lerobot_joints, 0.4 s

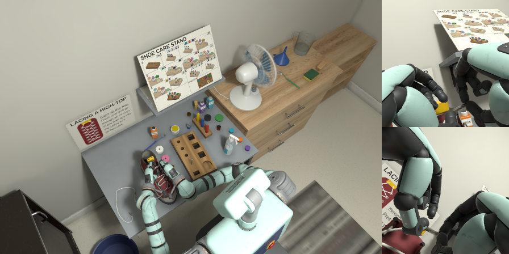R joints 51 13 -62 101 -21 -95 107, 555 52 188, 85 3 -52, 52 0 85, 0, tips 14 31 90, 16 43 92, 6 37 57. L joints 22 13 -6 112 63 -47 16, 558 75 187, 38 -74 -55, -76 9 -64, 6, tips 14 -26 91, 15 -53 91, 5 -36 62. Torso joints 233. Base. Camera -18 365 1505, 42 -36 -83, -62 -78 3
{"right_j1.pos": 50.6, "right_j2.pos": 12.8, "right_j3.pos": -61.8, "right_j4.pos": 100.9, "right_j5.pos": -21.2, "right_j6.pos": -95.0, "right_j7.pos": 107.0, "right_grip.pos": 0, "right_thumb_x.pos": 14.4, "right_thumb_y.pos": 31.2, "right_thumb_z.pos": 90.3, "right_index_x.pos": 15.9, "right_index_y.pos": 43.2, "right_index_z.pos": 92.0, "right_middle_x.pos": 5.6, "right_middle_y.pos": 36.8, "right_middle_z.pos": 57.0, "left_j1.pos": 22.1, "left_j2.pos": 13.0, "left_j3.pos": -5.8, "left_j4.pos": 112.0, "left_j5.pos": 63.3, "left_j6.pos": -47.4, "left_j7.pos": 15.7, "left_grip.pos": 8, "left_thumb_x.pos": 14.2, "left_thumb_y.pos": -25.6, "left_thumb_z.pos": 91.0, "left_index_x.pos": 14.7, "left_index_y.pos": -53.1, "left_index_z.pos": 91.5, "left_middle_x.pos": 5.5, "left_middle_y.pos": -36.4, "left_middle_z.pos": 61.8, "t1.pos": 233.4, "forward.pos": 0.0, "left.pos": 0.0, "turn_left.pos": 0.0}

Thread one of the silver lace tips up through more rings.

{"right_j1.pos": 50.6, "right_j2.pos": 12.8, "right_j3.pos": -61.8, "right_j4.pos": 100.9, "right_j5.pos": -21.2, "right_j6.pos": -95.1, "right_j7.pos": 107.0, "right_grip.pos": 0, "right_thumb_x.pos": 14.7, "right_thumb_y.pos": 32.8, "right_thumb_z.pos": 89.2, "right_index_x.pos": 16.2, "right_index_y.pos": 41.2, "right_index_z.pos": 90.0, "right_middle_x.pos": 5.6, "right_middle_y.pos": 36.8, "right_middle_z.pos": 56.9, "left_j1.pos": 22.7, "left_j2.pos": 13.0, "left_j3.pos": -6.9, "left_j4.pos": 110.1, "left_j5.pos": 64.6, "left_j6.pos": -45.6, "left_j7.pos": 13.3, "left_grip.pos": 7, "left_thumb_x.pos": 14.3, "left_thumb_y.pos": -27.2, "left_thumb_z.pos": 90.5, "left_index_x.pos": 14.5, "left_index_y.pos": -51.5, "left_index_z.pos": 91.4, "left_middle_x.pos": 5.5, "left_middle_y.pos": -36.5, "left_middle_z.pos": 62.0, "t1.pos": 233.4, "forward.pos": 0.0, "left.pos": 0.0, "turn_left.pos": 0.0}
